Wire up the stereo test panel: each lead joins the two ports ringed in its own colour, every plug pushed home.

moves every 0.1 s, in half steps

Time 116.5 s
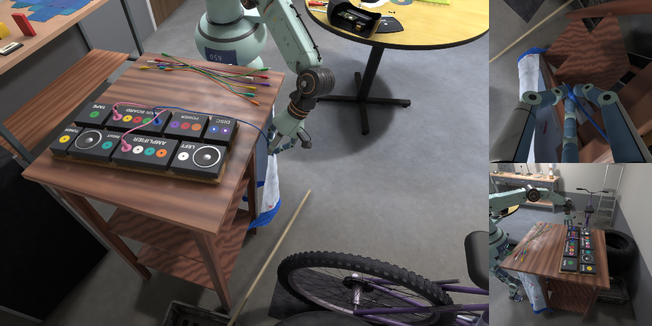C551 R512673402459591495409460506010t500488647i512506648m488506648e504584480

Rt500505500m501500499
Rt500501499i496498498m505498498
R502492500t500503498i491495496m510495496
R504482500t500505497i488493494m512493494
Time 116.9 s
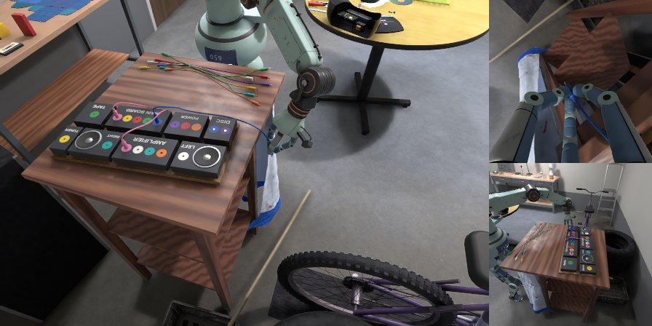C551 R512672402459591494409460506007t500490647i512506647m489505648e504584480

R508470502m511495494
R512464503i489496495m510496495
R508476500t500505497m510497495
R502490500500502500500
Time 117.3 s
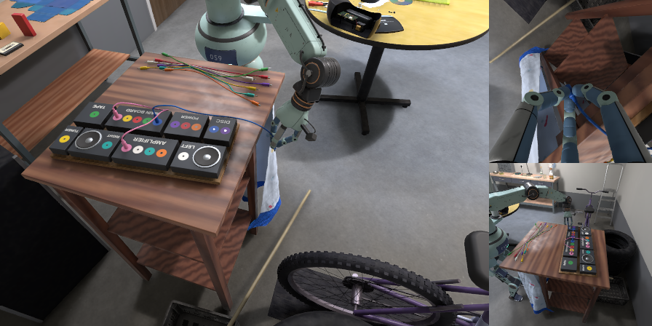C551 R514666403459591494409460506006t500490646i512505647m490504647e505581481

hold
hold
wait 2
R496516498
R492528498500498500500
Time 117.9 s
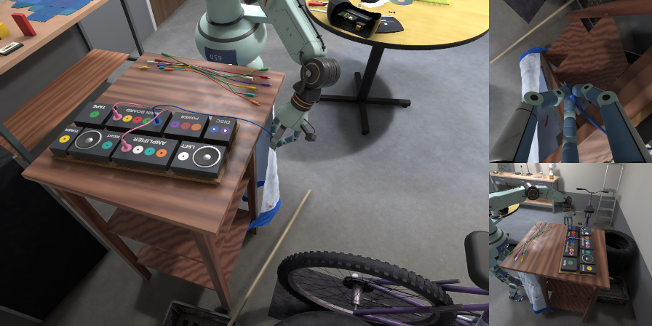C551 R514667403459591495409460507006t500491646i512505647m490505647e505582481

R490532497
R492530498t500504498m511498495
R496520498
hold
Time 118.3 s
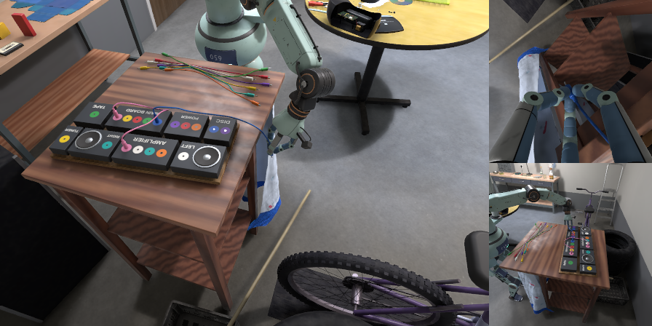C551 R512673402459591495409460506006t500491646i512505647m490505647e504585480

R500500500
hold
Rt500503499i491497496m508498496
Rt500501500i497499499m503499499
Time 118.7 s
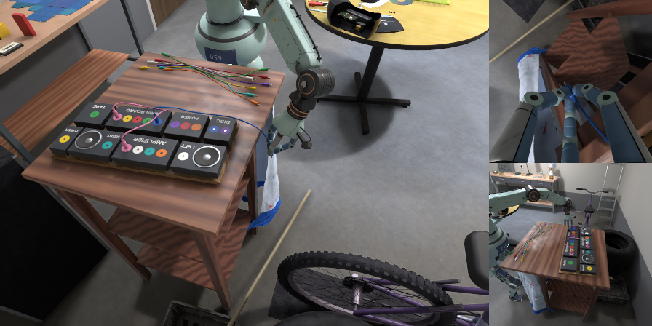C551 R512673402459591494409460506006t500491646i512505647m490505647e504585480

Rt500499500i501501500m499501500
Rt500497500i503502500m497502500
R500500502500502498500t500495500i504502500m496502500
R498500502500506492500t500492500i505504499m494504499
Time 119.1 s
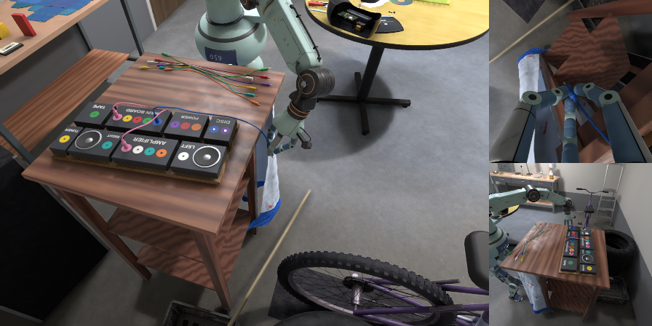C551 R512673402459591494409460506011t500489646i514507648m487506648e504584480

R496500500501510488500i503503499m496503499
R494500500499512486500
R494502500499514484500
R494500502501514482500
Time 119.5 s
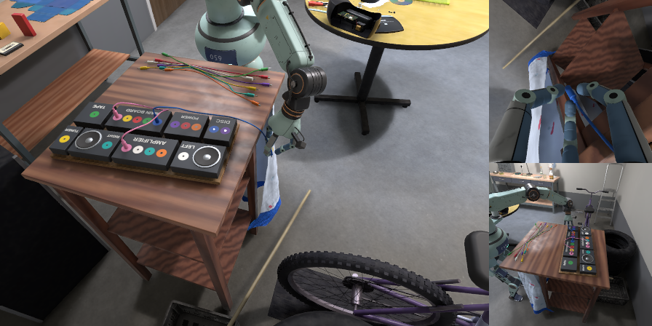C551 R511673403469595497406470515023t500482646i517510647m483510647e500581479

R494500502499514482500t500499501i499500500
R494502502499514484500
R496500500501512486500
R498500500501508490500
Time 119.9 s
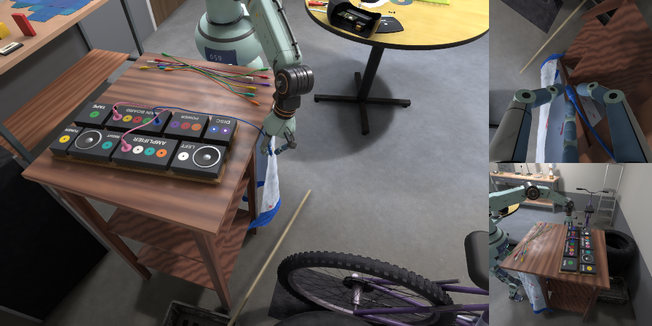C551 R511674403481598500405481524023t500481647i517510647m483510647e496578478

hold
hold
hold
hold
R498500500t500506500i496497500m504498500
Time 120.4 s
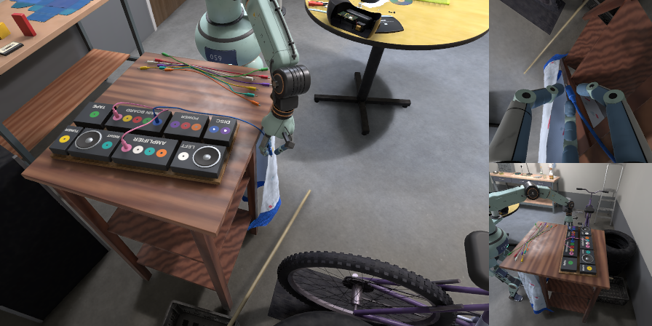C551 R511674403483599500405483526023t500481647i517510647m483510647e495577478

R496502498
Rt500506500i495497500m504498500
Rt500506500i495497500m505497500
Rt500506500i495497500
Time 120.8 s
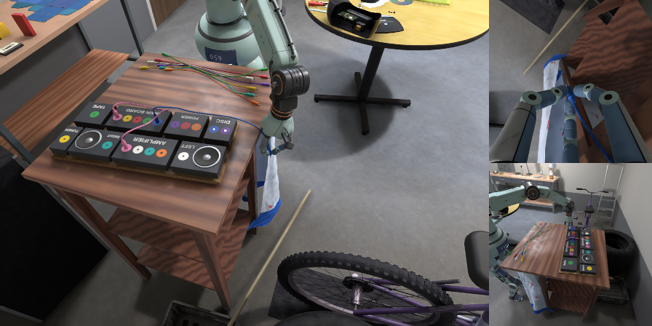C551 R510674403483599500405483526011t500488647i512507647m487507647e495577478

R500498500t500506500i495497500m505497500
R500492500t500503498i496498498m504498498
R502484500t500506495i492495494m508495494
R506468498i491495494m509495494
